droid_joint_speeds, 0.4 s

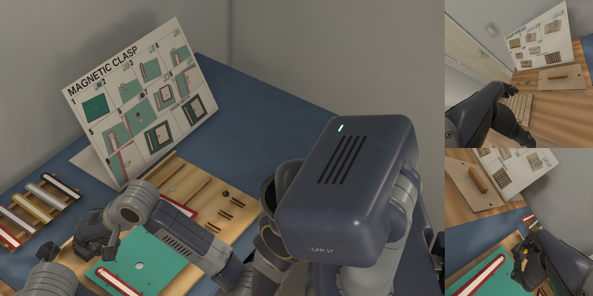R joints 42 19 -19 105 5 -86 -8, 471 -391 86, -3 -12 -99, 96 -26 0, 5, tips 17 33 106, 18 61 107, 7 44 64, -10 42 57, -22 41 52. L joints -53 64 30 81 -45 -98 7, 547 -42 268, 0 0 -100, -100 0 0, 96, tips 15 12 123, 21 -106 124, 4 -106 125, -13 -107 122, -28 -104 102. Torso joints 582. Base. Camera 206 420 1167, 0 -73 -69, -100 0 0

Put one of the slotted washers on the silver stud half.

[-0.09, -0.23, -0.05, -0.11, -0.29, 0.31, 0.31, 1.00, 0.000, 0.000, 0.000, 0.000, 0.000, 0.000, 0.000, 0.000, 0.000, 0.000, 0.000, 0.000, 0.000, 0.000, 0.000, 0.00, 0.00, 0.00, 0.00, 0.00, 0.00, 0.00, 0.00, 0.000, 0.000, 0.000, 0.000, 0.000, 0.000, 0.000, 0.000, 0.000, 0.000, 0.000, 0.000, 0.000, 0.000, 0.000, 0.000, 0.000, 0.000, 0.000]
